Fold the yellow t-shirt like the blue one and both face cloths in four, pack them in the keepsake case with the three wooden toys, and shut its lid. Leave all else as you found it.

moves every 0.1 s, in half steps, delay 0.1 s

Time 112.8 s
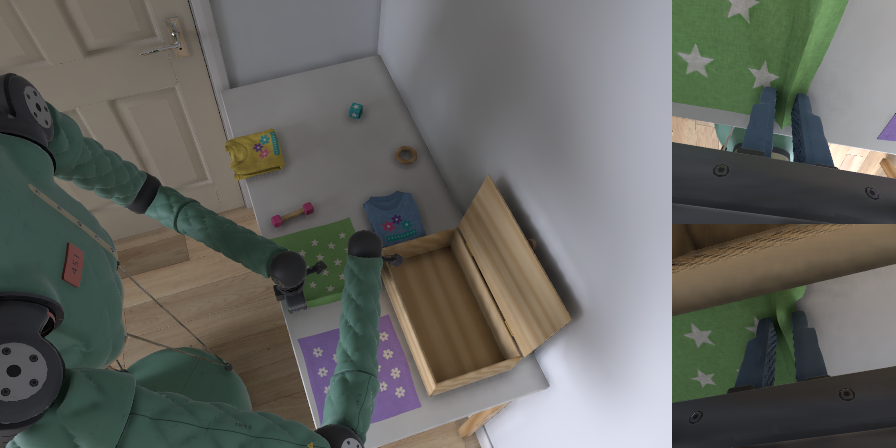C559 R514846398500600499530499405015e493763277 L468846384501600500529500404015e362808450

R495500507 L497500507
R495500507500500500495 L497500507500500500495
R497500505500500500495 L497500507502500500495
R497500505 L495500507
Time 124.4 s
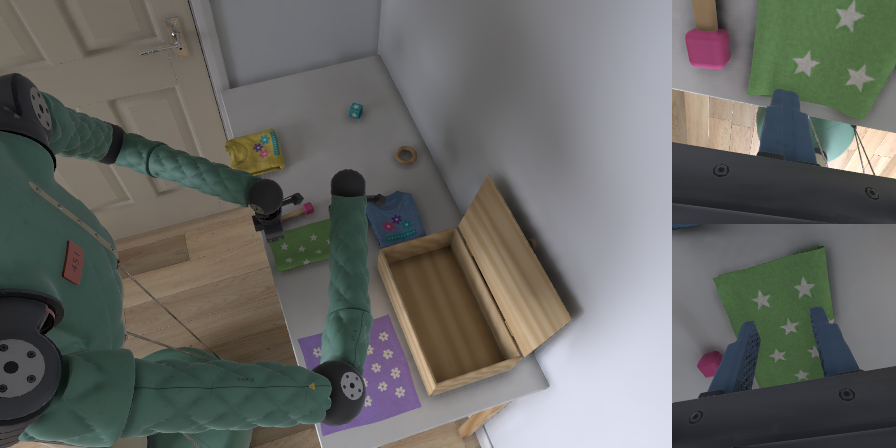C559 R503828432498600507530507405043e495760303 L453838430499600501530501405000e337792479

R523482411493500497500e510492436 L518498488500480500500
R525486408494500499497 L516500490500480500500
R526488406496500499500 L517502492502480500500
R527490402496500499500 L515504493502480500500
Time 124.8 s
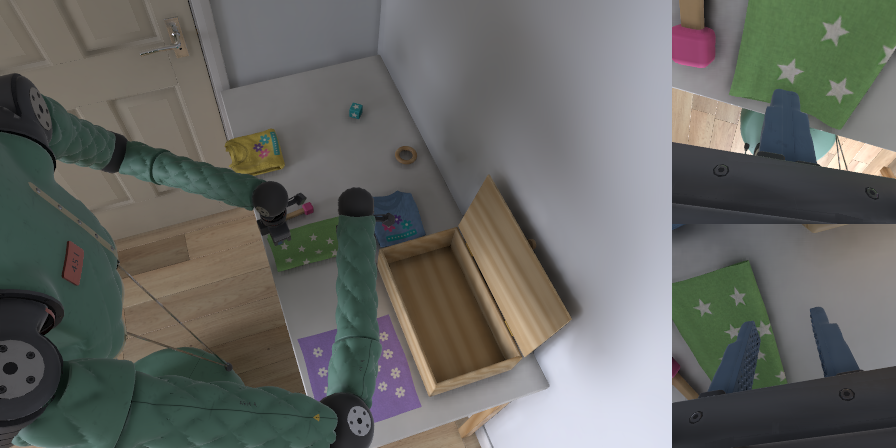C559 R509825414500600503530503405040e497757287 L456838428500600500542500409000e340796474

R525492400 L512506491500482500500
R528492395e497488415 L510510492500480500500
R527492400e491490416 L509510494500480500500
R526496398500500500497 L507512494500480498500
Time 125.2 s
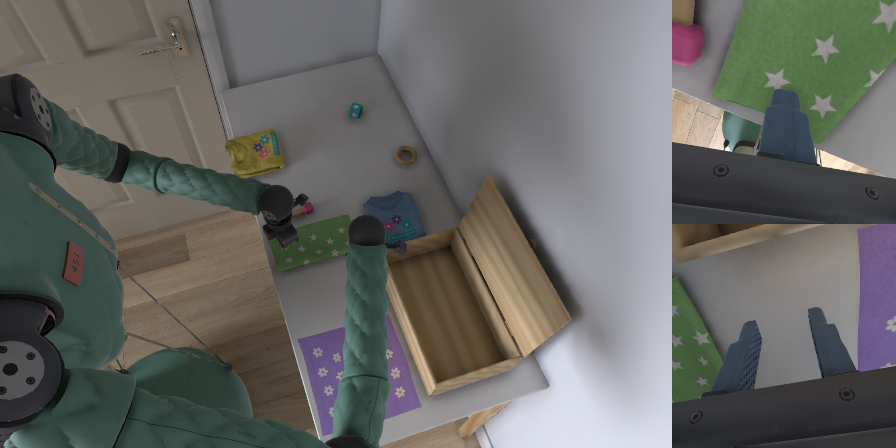C559 R515823392500600501530501405040e498753267 L459840426499600500555500417000e342800468

R527498402 L507514494502480498500
R527498402 L505516497502480500500
R526498404 L503518497500482500500
R523500411500500500497 L502518498500484500500
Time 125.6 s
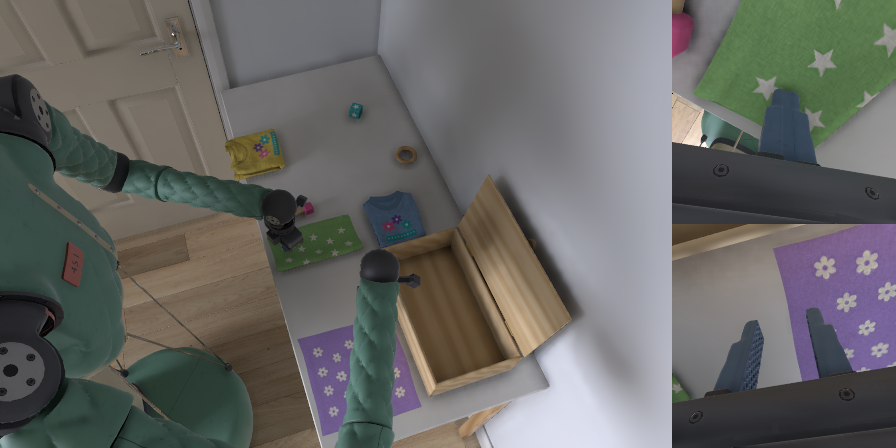C559 R521823370500600501530501405037e496749247 L461843425500600500568500426000e341803462

R522502415 L500510498500488500500
R522502417
R519504422 L494498499
R518504426 L489498498
